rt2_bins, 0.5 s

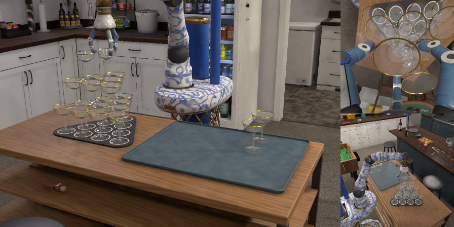R 508 -108 344, 0 -1 -100, 99 -10 0, 87, tips 0 -53 147, 44 25 147, -45 25 147. Base. Camera 1932 956 633, -84 -45 -31, -47 88 -2

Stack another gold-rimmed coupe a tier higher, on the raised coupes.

0 127 132 144 128 128 128 92 128 128 128 128 128 128 128 129 128 128 128 128
